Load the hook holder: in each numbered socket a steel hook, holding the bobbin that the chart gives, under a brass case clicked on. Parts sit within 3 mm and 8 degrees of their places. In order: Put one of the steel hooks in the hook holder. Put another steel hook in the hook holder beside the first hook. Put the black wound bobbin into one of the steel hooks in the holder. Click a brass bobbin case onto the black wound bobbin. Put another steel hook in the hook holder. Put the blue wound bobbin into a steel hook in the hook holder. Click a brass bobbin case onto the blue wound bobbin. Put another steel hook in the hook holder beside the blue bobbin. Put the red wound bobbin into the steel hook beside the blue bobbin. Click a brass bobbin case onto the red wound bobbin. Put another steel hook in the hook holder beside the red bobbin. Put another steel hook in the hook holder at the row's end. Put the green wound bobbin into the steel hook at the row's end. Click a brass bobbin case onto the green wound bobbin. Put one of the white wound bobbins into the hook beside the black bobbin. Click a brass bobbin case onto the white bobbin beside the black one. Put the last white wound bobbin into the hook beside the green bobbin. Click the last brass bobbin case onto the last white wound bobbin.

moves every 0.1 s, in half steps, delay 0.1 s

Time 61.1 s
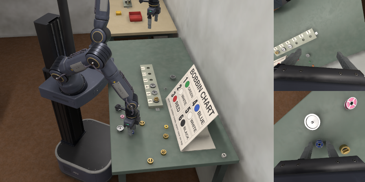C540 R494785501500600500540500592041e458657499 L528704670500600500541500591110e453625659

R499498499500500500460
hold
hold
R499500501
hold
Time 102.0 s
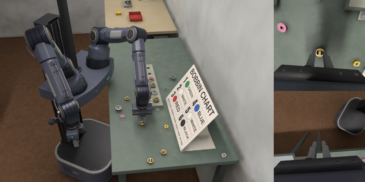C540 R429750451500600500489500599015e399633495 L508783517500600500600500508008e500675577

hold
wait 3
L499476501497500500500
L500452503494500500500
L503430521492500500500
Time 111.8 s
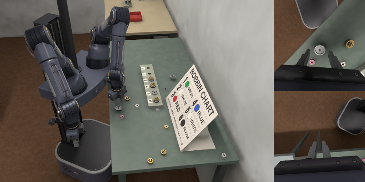C540 R429750451500600500489500599015e399633495 L472780546500600501569499572056e478650578

L500530503
L501516501
L500508503
hold
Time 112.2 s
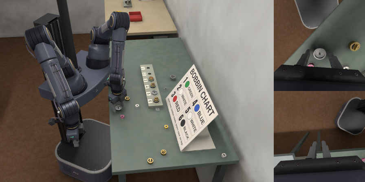C540 R429750451500600500489500599015e399633495 L472784546500600501569499572056e478653575

hold
L499498501497500500460
L499498501499500501460
L500498503500500500460
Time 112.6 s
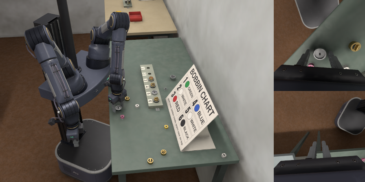C540 R429750451500600500489500599015e399633495 L472784546500600500569500572056e478653575

hold
L500500503500500500460
L499500501500500500461
hold
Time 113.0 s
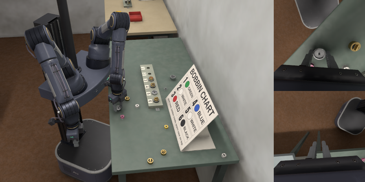C540 R429750451500600500489500599015e399633495 L472784546500600500569500572039e478653575

hold
hold
hold
L500476503500496500500
L500452506500492500500
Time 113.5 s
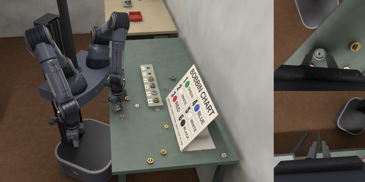C540 R429750451500600500489500599015e399633495 L472783546500600500569500573039e478652576

L509434519499490499500
L520430538500488500500
L539444567500486500500e528454580
L549468588500486500500e534466577
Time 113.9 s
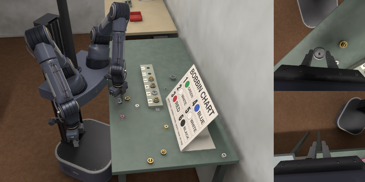C540 R429750451500600500489499599015e400633495 L476770553500600500562500578039e480642589

L557490600500484500500e531478568
L557496600500484500500
L556498602500486500500
L556498602500486500500
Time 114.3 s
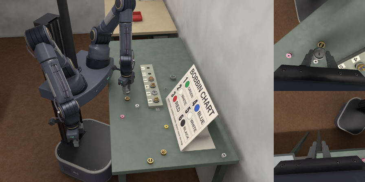C540 R429750451500600501489499599015e400633495 L488769573500600499554500584039e486638604

L557500600500486500500
L558500601501486499500
L558498601501486499500
L558498601500486500500
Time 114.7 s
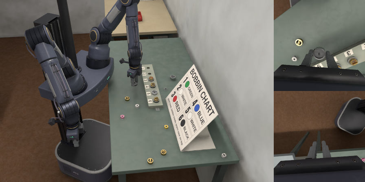C540 R429750451500600500489499599015e400633495 L500769594500600500545500589039e491636619

L558498601500486500500
L558500601500486500500
L557498600501486499500
L558498598501484499500
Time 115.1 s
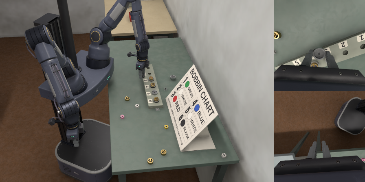C540 R429750451500600500489500599015e400633495 L512769614500600499536501593039e494637637

L553498592501484499500
L545500581500486500500
L533498561500488500500
L524498542500490500500
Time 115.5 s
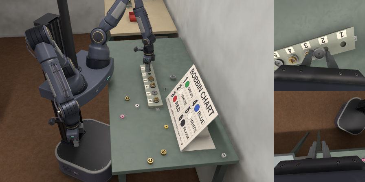C540 R429750451500600500489500599015e400633495 L522769630500600499526501597039e494639649

L511498522
hold
hold
hold
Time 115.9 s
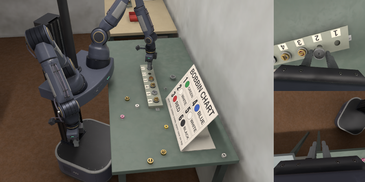C540 R429750451500600500489500599015e400633495 L523769633500600500524500597039e494640650

L499518501
L499538501
L499542501
L500534503
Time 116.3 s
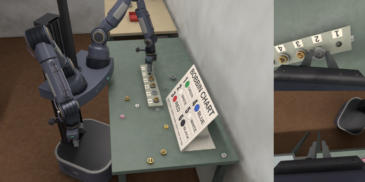C540 R429750451500600500489500599015e400633495 L523775633500600500524500597039e499643648

L499524501
L499518501
L499516501
L499516501
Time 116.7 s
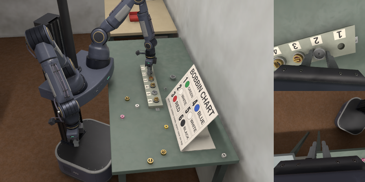C540 R429750451500600500489500599015e400633495 L523780633500600500524500597039e502646647

L499510501
hold
hold
L499500501500500500517
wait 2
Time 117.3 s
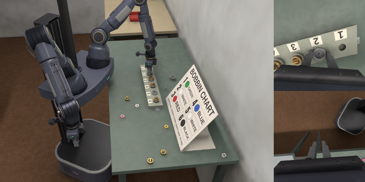C540 R429750451500600500489500599015e400633495 L523781633500600500524500597039e503647646

hold
hold
L499500501
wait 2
L499478501
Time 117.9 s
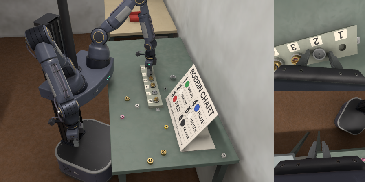C540 R429750451500600500489500599015e400633495 L523781633500600500524500597056e504648646

L503458500
L526448496
L553458490
L582476483e512514511
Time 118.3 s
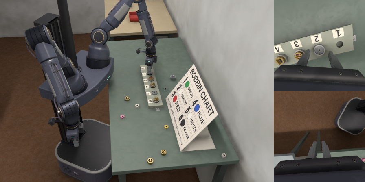C540 R429749451500600500489500599015e400633495 L527773633500600500524500597056e498643649

L599494482e532534503
L604504482e543544494
L600506483e543546488
L594504483e542546487
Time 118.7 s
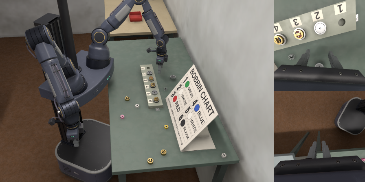C540 R429750451500600500489500599015e399633495 L547772629499600500524500597056e506651648

L582506486e538544488
L562504488e528534489
L542502492e519524491
L520500495e509512495
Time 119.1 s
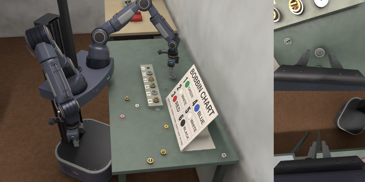C540 R429750451500600500489500599015e399633495 L562773626499600500524500597056e512659646

Le503504497
hold
L499498501
L499502501
L500518503
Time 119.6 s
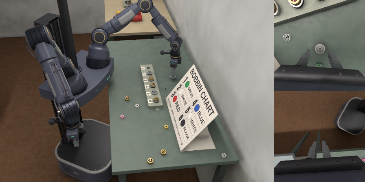C540 R429750451500600500489500599015e399633495 L564773625500600500524500597056e512659646

L501538504
L501546504
L500542503
L499528501
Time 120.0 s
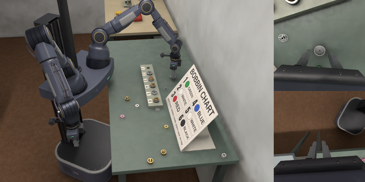C540 R429750451500600500489500599015e399633495 L564781626500600500524500597056e516664645

L499518501
L499506501
hold
hold
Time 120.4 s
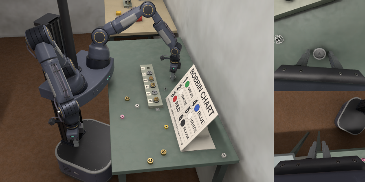C540 R429750451500600500489500599015e399633495 L564784626500600500524500597056e517666645

L499500501500500500460
L499500501500500500460
L499500501500500500460
L499498501500500500460
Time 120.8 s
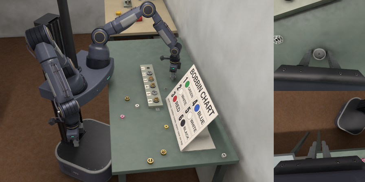C540 R429750451500600500489500599015e399633495 L564784626500600500524500597039e517666645

L499498501500500500490
L499498501500500500490
L500498500500500500490
hold
L497498500
hold
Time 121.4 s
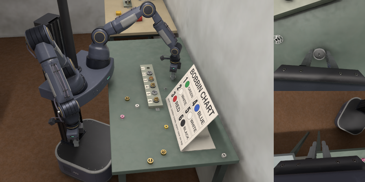C540 R429750451500600500489500599015e399633495 L564784626499600500524500597039e517666645

hold
hold
hold
L499476501500498497500
L497454503500496497500
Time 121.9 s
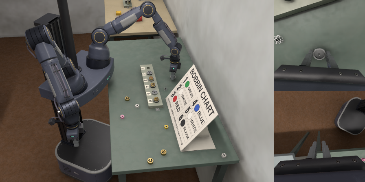C540 R429750451500600500489500599015e399633495 L564783626500600500523500597039e516665645

L484434509500494500500
L468430518499492501500
L441442533500492500500
L421466546500492500500
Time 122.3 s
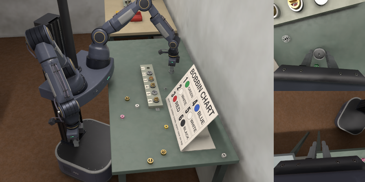C540 R429750451500600500489500599015e399633495 L558770630501600500518500598039e508653648

L408486553500492500500
L403496557500492503500
L402500558500492503500
L406500557500492500500
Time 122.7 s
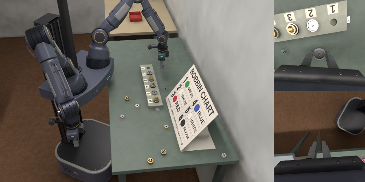C540 R429750451500600500489500599015e399633495 L539769641500600500513500599039e498645654

L414498550500492500500
L424498544500492500500
L443498532501494501500
L459500523501496501500
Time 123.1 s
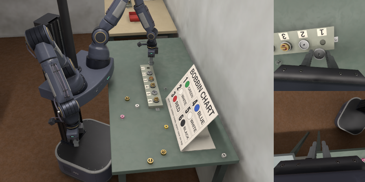C540 R429749451500600500489500599015e400633495 L524769649500600500508500600039e490640658

L479498513
L491498505
L499498501
hold
hold
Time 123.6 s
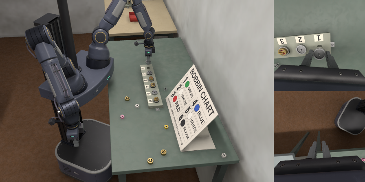C540 R429750451500600500489500599015e400633495 L521769651500600500507500600039e489639658

L499518501
L500538503
L500542503
L501534501
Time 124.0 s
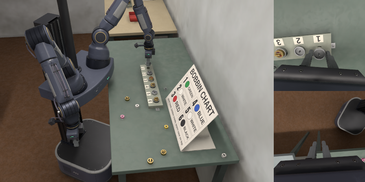C540 R429750451500600500489500599015e400633495 L521775651500600500507500600039e495643658

L499524501
L497518500
L497516500
L499516501
